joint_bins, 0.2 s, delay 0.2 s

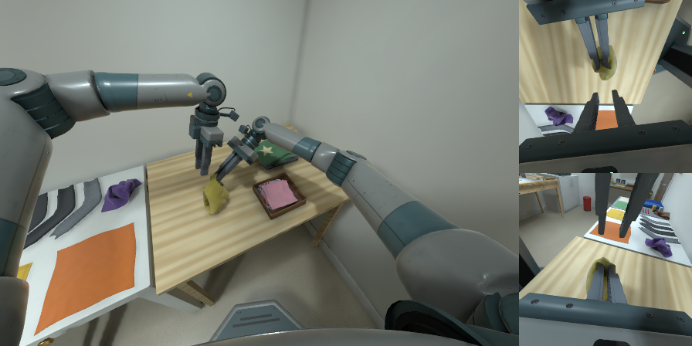R joints 66 14 -69 65 122 -79 -81, 601 102 156, -46 74 -50, 85 53 0, 8. L joints 101 22 -101 94 -77 102 12, 577 144 230, -18 29 -94, -85 -53 0, 30. Torso joints 733. Base. Camera 137 -9 658, 68 -8 -73, -11 -99 0

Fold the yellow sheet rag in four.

131 130 126 133 125 131 137 11 130 133 130 135 127 126 128 59 128 128 128 128
